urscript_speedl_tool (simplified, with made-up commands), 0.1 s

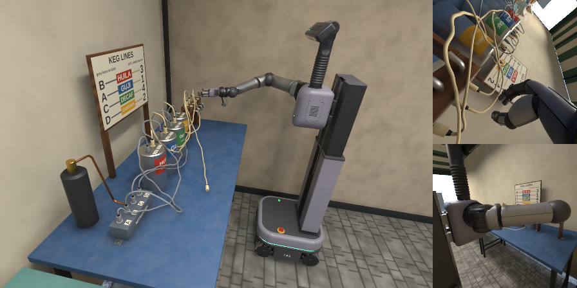R -74 440 1441, -93 11 36, -37 -21 -90, 22, tips 13 22 104, 20 57 105, 5 57 105, -8 34 56. Base. Camera 726, 3 48 88, 100 -5 0

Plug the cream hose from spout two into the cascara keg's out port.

speedl(in_tool([0.040, 0.102, -0.089, 0.01, 0.94, 0.38]), a=5)
rq_move(213)
set_thumb([0.012, 0.084, -0.021])
set_index([-0.002, -0.046, -0.010])
set_middle([0.000, -0.036, -0.010])
set_ring([0.000, 0.001, -0.014])
set_base([0.000, 0.000, 0.00])
